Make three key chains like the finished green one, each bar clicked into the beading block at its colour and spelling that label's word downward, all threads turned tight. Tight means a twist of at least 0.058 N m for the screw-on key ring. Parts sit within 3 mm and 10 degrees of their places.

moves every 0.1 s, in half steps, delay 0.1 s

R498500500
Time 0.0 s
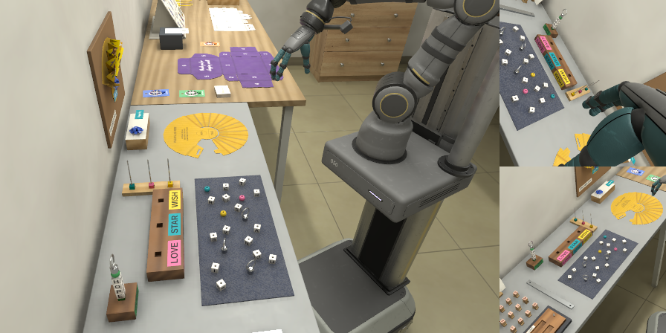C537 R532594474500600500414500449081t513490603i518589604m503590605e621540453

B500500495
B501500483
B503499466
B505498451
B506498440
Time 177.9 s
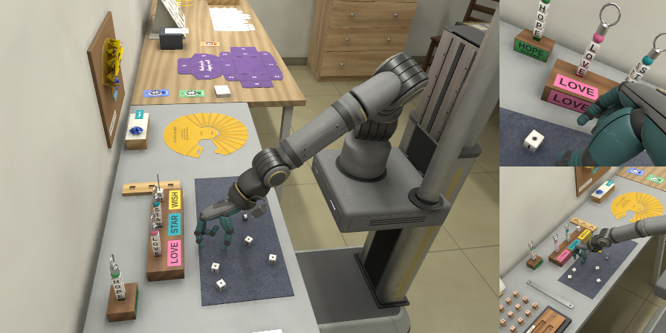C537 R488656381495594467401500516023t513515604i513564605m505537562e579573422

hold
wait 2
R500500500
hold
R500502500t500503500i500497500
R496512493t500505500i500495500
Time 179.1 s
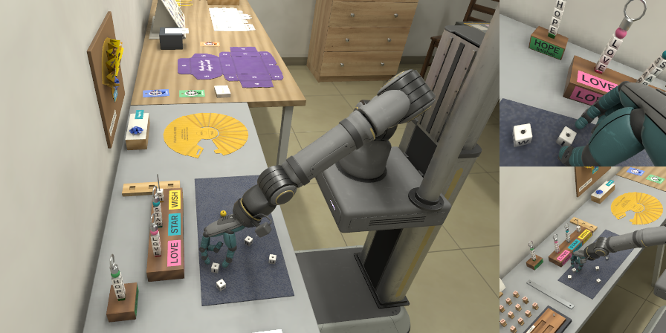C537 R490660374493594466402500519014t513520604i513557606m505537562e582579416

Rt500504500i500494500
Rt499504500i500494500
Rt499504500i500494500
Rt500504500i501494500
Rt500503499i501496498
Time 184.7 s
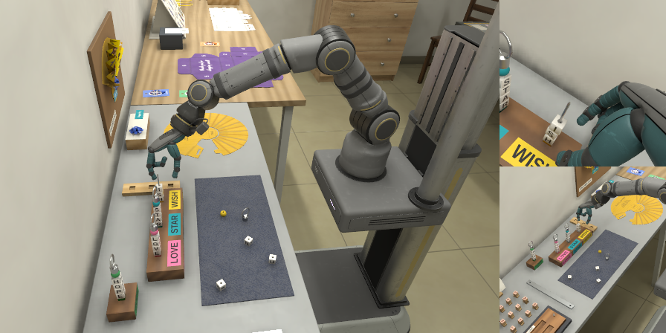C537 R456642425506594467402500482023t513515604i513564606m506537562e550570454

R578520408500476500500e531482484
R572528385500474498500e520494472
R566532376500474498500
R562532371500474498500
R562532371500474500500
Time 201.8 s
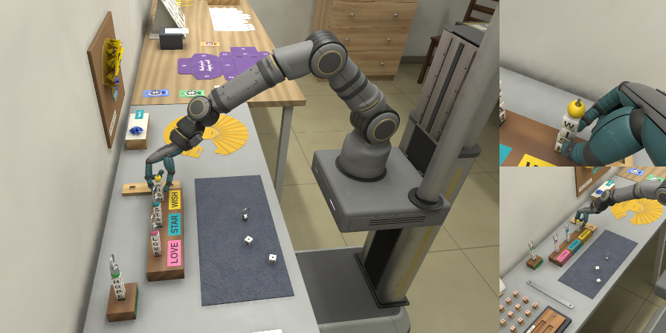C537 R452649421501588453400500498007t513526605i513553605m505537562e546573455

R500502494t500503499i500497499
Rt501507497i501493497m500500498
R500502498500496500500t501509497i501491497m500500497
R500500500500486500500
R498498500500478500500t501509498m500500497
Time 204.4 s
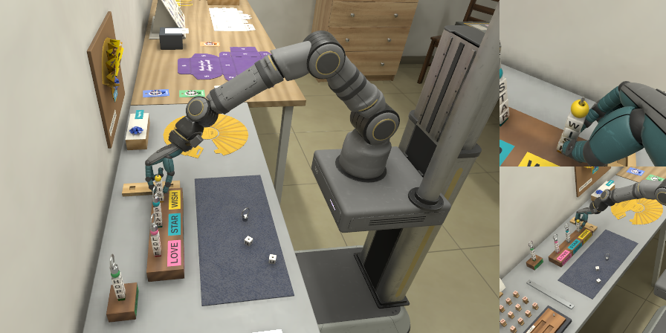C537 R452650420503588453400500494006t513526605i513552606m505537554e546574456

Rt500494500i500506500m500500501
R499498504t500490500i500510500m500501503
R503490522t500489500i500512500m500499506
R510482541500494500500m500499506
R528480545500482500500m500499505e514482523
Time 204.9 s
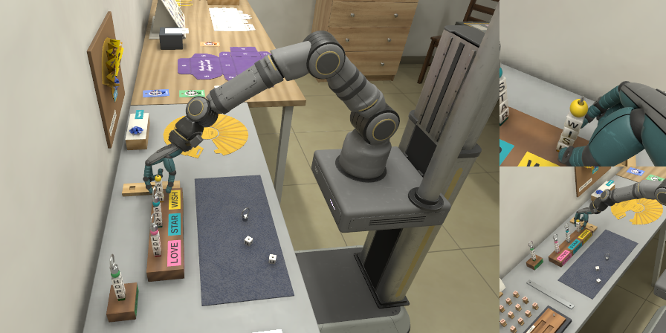C537 R452650421503588453400500494020t512517605i513561606m505538557e546574456

R544482536498468500500
R558488518498458500500m500500502
R565496506498452500500
R566504494500450500500
R564510486500448500500
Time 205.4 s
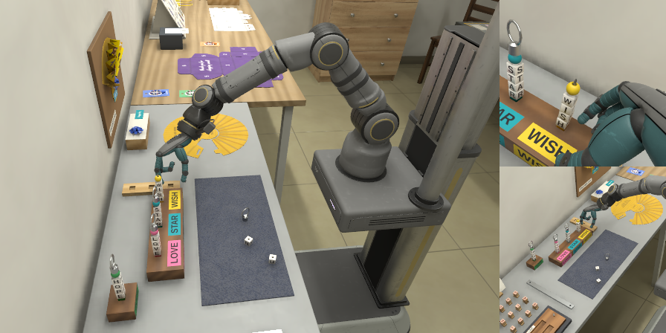C537 R460647427512588454403500475026t512513605i513566606m505536562e548571461

R564514478500448500500
R564514476500448500500
R565516473500448498500
R564516476500448498500
R564516476500448498500
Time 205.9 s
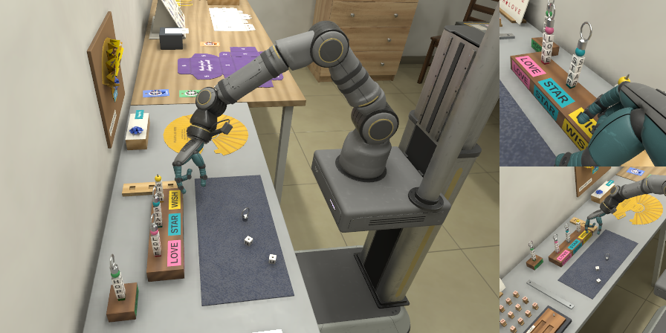C537 R473649423526588461418500443026t512513605i513566606m505536562e549570463

R564516476500450500500
R565516473500450500500
R565518473500450500500
R565516473500448500500
R564516474500450500500
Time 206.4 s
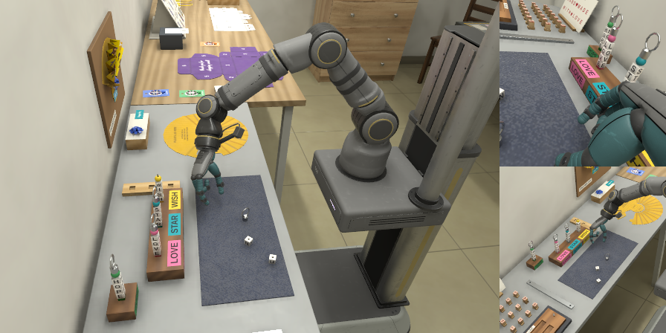C537 R486653418538588472441500419026t512513605i513566606m505536562e547571463

R558514475500452500500
R550512479500460498500
R536508487500472498500
hold
R508502498
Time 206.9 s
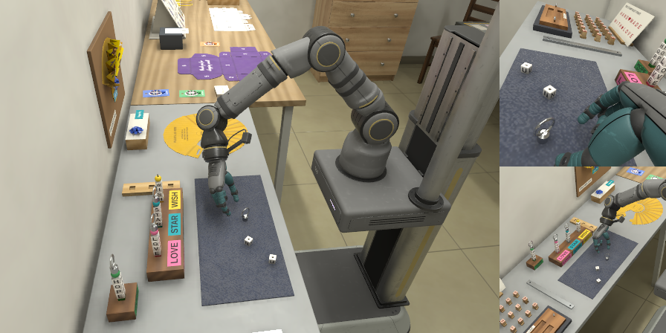C537 R497656414545588485467500406026t512513605i513566606m505536562e546573461

hold
hold
hold
R511510495t500506500i500495500
R522522490
R530528488i500494500
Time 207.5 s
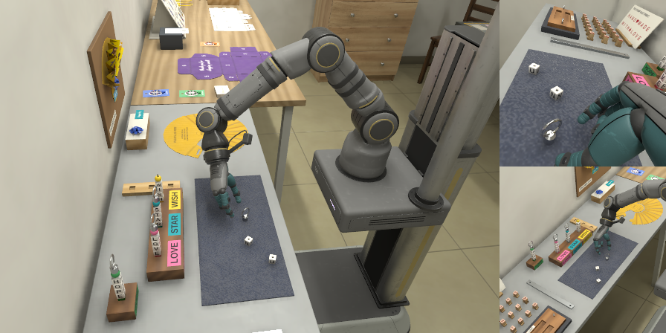C537 R499656414545588486470500405025t512513605i513565606m505536562e546573461

R532530488t500505500i500494500
R525524492t500505500i500494500
R519516493t500505500i500494500
Rt500505500i500493500
R506504499t500505500i500493500
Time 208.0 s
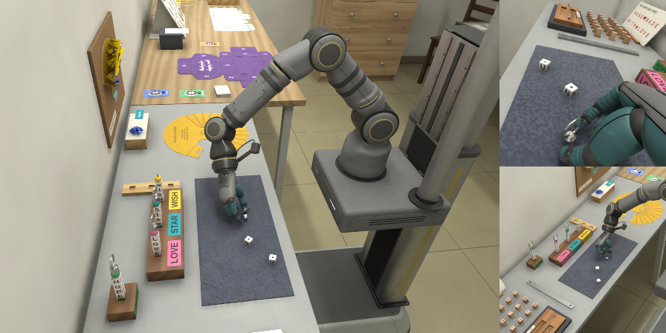C537 R504661412545588486470500405013t513521605i513556606m505536562e546572461

Rt500505500i500493500
Rt500506500i501493500
Rt500506499i501493499
Rt500505498i501495498m500500499
Rt500506498i501494498m500500498
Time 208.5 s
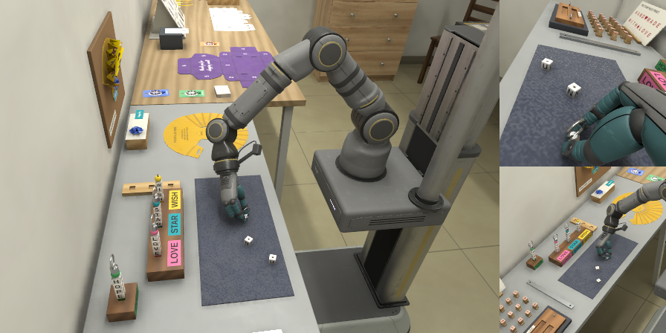C537 R504662411545588486470500405004t513526605i513549607m505536562e547572460

Rt500505498i500496498m500500497
hold
Rm500500497
Ri501496499
R499494502
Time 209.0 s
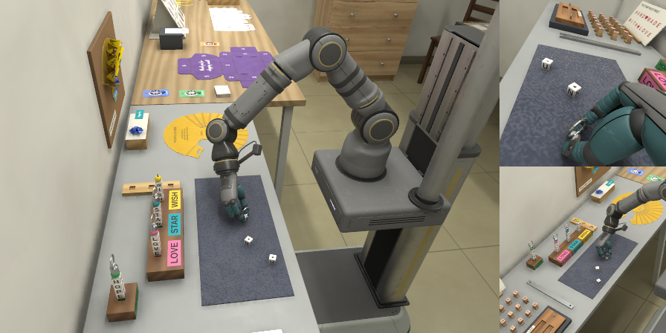C537 R505662411545588486470500405004t513526604i513548606m505537559e547572460

R495470503
R483442506498504500500
R452426512498516500500
R418422519500530500500
R391426525500540500500
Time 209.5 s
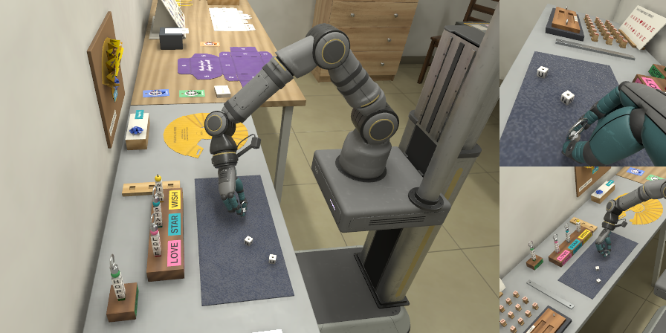C537 R502656412545588484468500405004t512526604i514549606m505537558e549570461

R377430529500546500500
R373432530500548500500
R371434530500550500500
R371434530500550500500
R371438530500550500500t501505499i500495498
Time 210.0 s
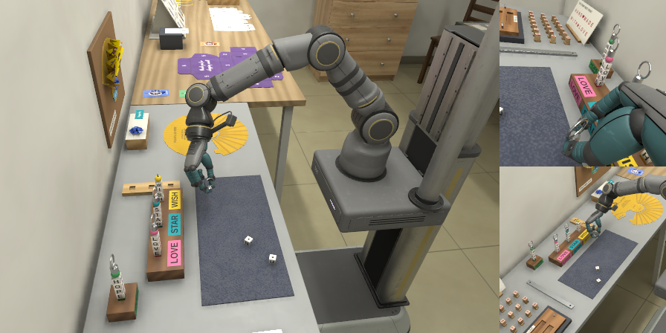C537 R480642416539588473442500418004t512526604i514549606m505537558e546573462

R375448529500548500500t502505499m500500499
R381460528500544502500
R400476521499536502500
R424490517499528502500
R453498510
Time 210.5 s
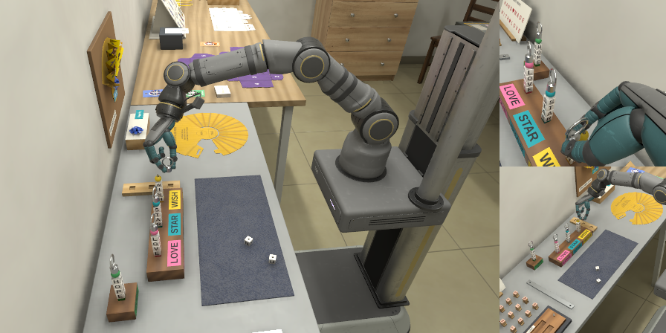C537 R456633421529588463420501440004t514526604i513548605m505537557e539581462

hold
R490500502500504500500
hold
hold
hold
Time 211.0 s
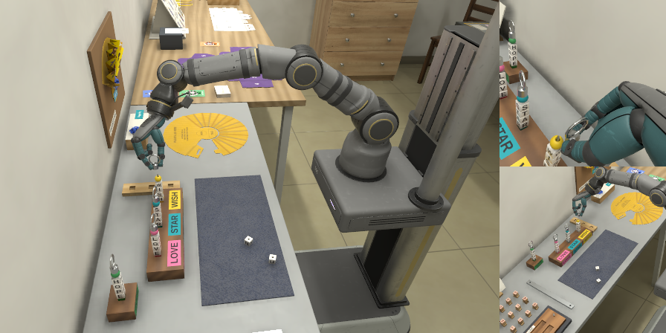C537 R450632422526588460416500446004t514526605i513548605m505537557e536584462

R507500486502494501500
R512502474503488503500
R512506474503488505500
R506510484
R502514493500496502500
R501516498500500500500e500502492
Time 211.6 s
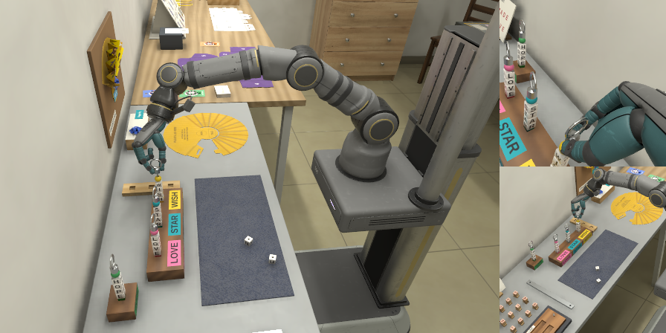C537 R451633419526589463419499442004t514526605i513548605m505537557e536584461

R502512500500514500500t500505499
R502508501500530500500
R503502503500542500500
R503502505500546500500
R503502503500536500500
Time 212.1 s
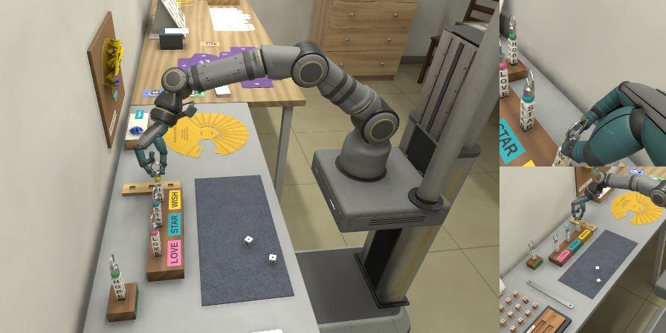C537 R451635419522589460413499451004t513526605i513548605m505537557e539580459

hold
hold
hold
hold
hold
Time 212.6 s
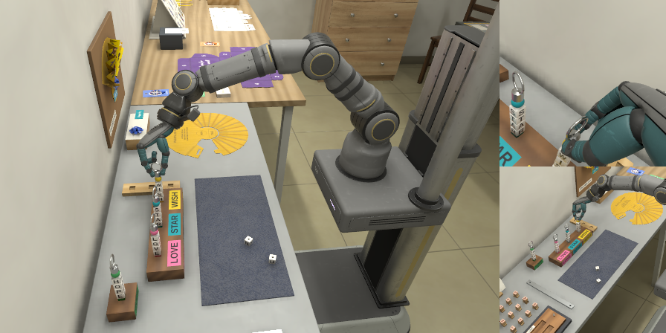C537 R451635419515589457406499465003t513526605i513548605m505537557e543576458

Rt499502500i500498500
R500504502t500501500i500499500
Rt500499500i500501500
Rt500498500i500502500
Rt500497500
Rt500497500i499503500
Rt500492500i499510500m500500502
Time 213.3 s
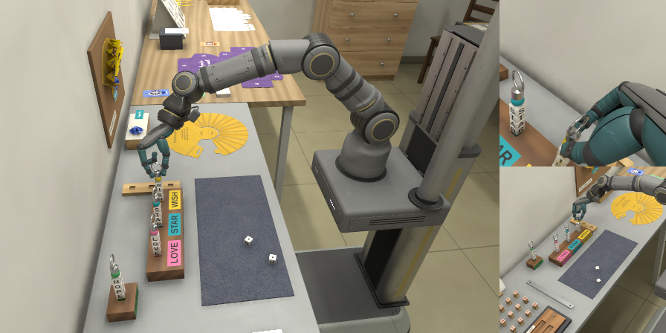C537 R452636419515589457406499465007t513524605i513550606m505537557e543576458

R501496504502500500500t500488500i500515500
R503492522513500503500t500484500i500519500m500501503
R510484541524500506500t500485500i500516500m500500502
R517478541534500512500t500491499m500500503
R522474531538500513500
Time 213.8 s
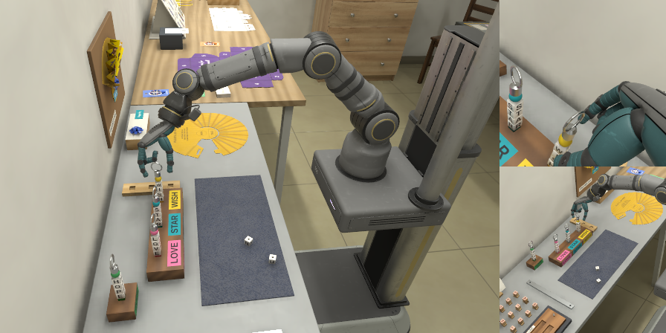C537 R452635422514591462406500465032t513509605i513569606m506537560e545575458

R523476517541500514500
R521478509541500514500
R519484503541500514500
R521490501539500515500
R530494495530500511500
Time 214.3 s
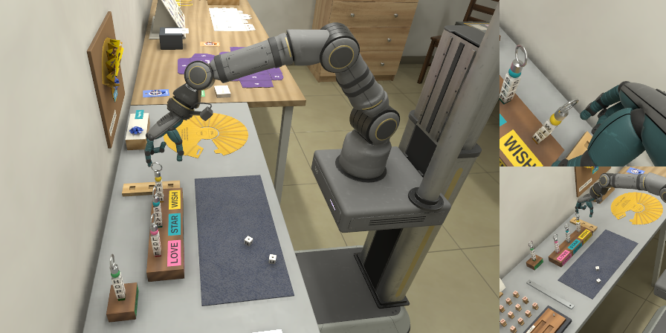C537 R456632427505599487406500465038t513505604i513574606m505537562e553569453

R537496491
R539498484
R534498479
R524500471
R513498468
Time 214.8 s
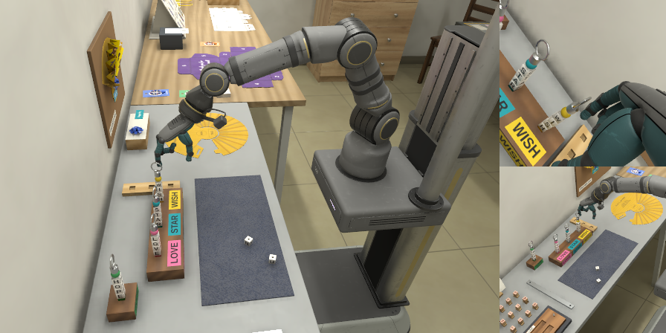C537 R462631425500600500406500465038t513505604i513574606m505537562e560565451

R498500468
R484500471i501501499
R475500482i501502499
R467500494
R468500510i500503500
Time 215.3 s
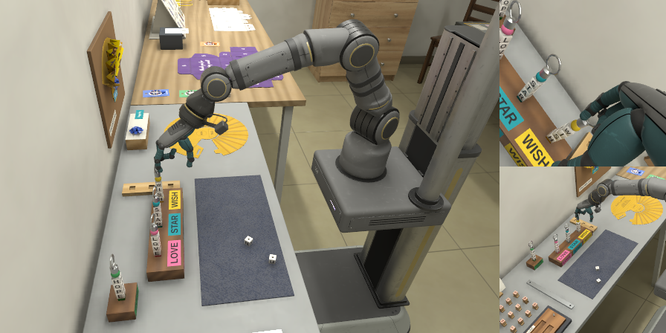C537 R462631419500600500406500465038t513504604i513573605m505537562e559566448

R472500521i500503500
R485500531
R498500533
R512500530i499501500
R522500523
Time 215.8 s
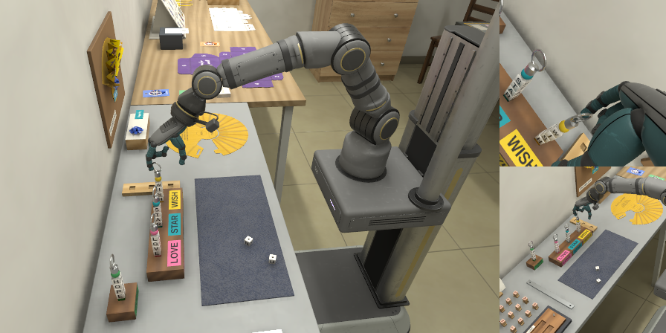C537 R458631422500600500406500465040t513504604i514576605m505537562e556568449

R530498511i499499500
R533498500i499498500
R527498485i499497500
R520498474i500496501
R504500468
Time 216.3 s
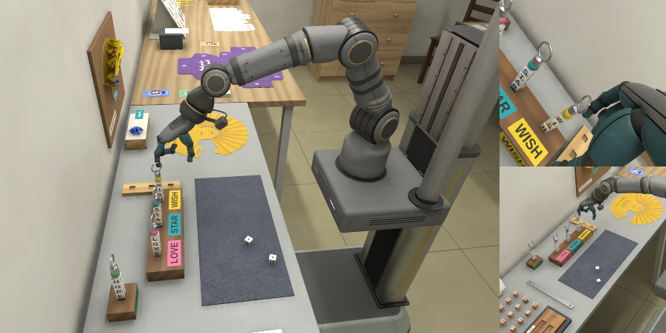C537 R462631424500600500406500465040t513504604i511577605m505537562e560564451

R492500467i502497501
R477500475
R470502487i501501500
R468500502
R469500516i500503499
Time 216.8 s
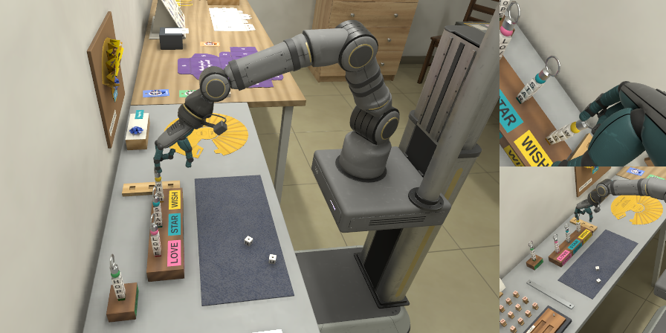C537 R461631419500600500406500465037t513504604i513572606m505537562e559566448

R478500528
R490500533i500503499
R504500534i500504499
R517500529i499503500
R529500517
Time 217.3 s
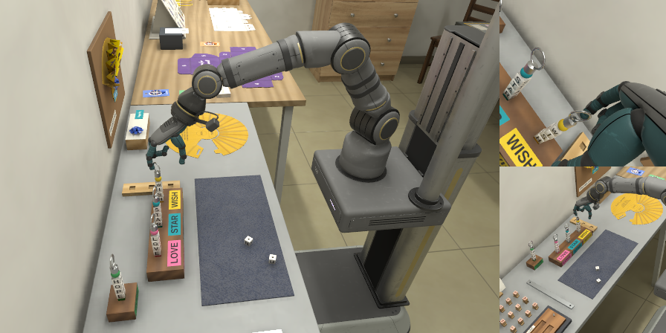C537 R458631423500600500406500465039t513505604i514575605m505537562e556567449

R534500504
R531498490i500498500
R524498480i500496500
R511498470
R498500466i501497501
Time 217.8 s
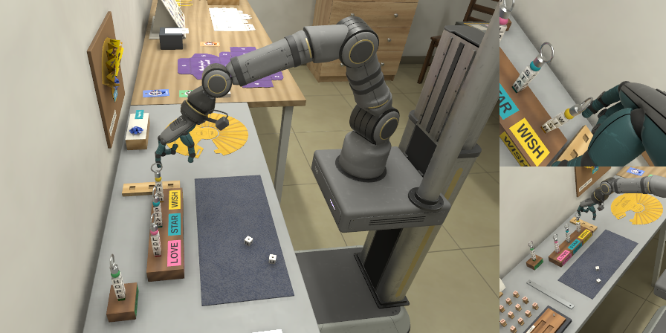C537 R463631424500600500406500465040t513504604i512577605m505537562e561564451

R484500471i501499501
R472502480
R468500496i501501500
R468500510
R475498523i500502500
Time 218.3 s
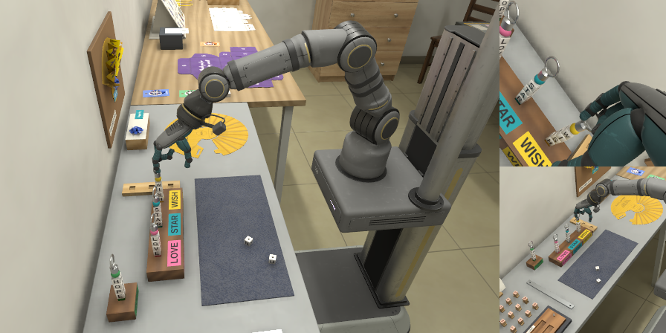C537 R461631419500600500406500465038t513505604i513572606m505537562e558566448

R485500531i500503500e490504502
R498500533
R510500532i499503499
R522500523
R530498513
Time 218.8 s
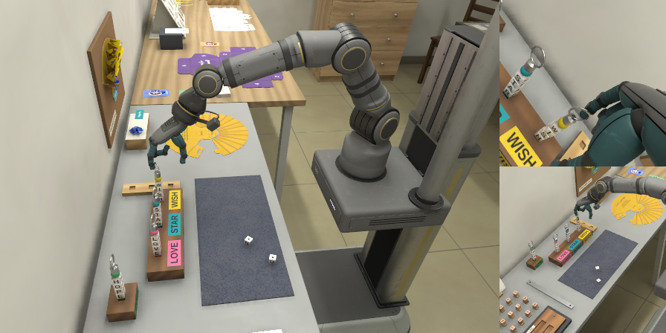C537 R458631423500600500406500465039t513505604i514576606m505537562e557567449

R532498496
R529498484i499497500
R518500475
R507500469i501496501
R495500470i502497501
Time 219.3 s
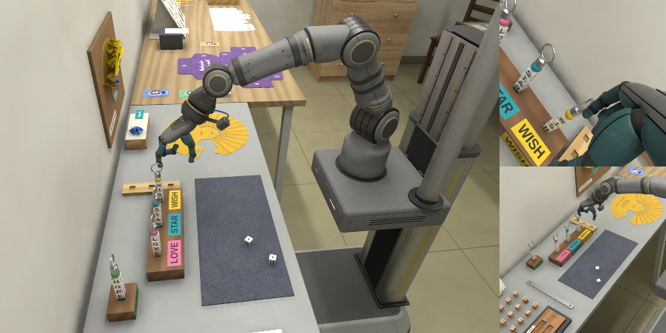C537 R463631423500600500406500466040t513504604i511576605m505537562e561564450

R487502474
R483502482i503501500
R483502488i503504500
hold
R490504494i502509500
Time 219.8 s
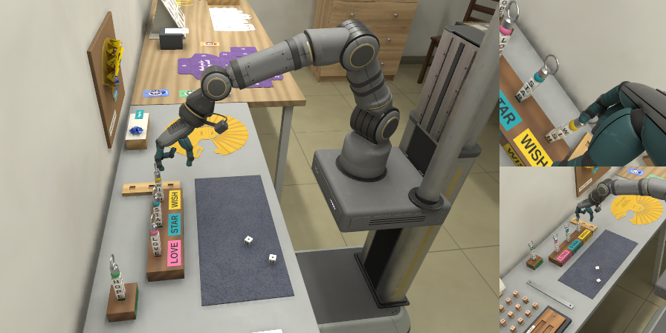C537 R462630420500600500406500466035t513504604i513567605m505537562e560566448

Ri501511500
Ri501513499
Ri501514499
Ri501515498
Ri501516498
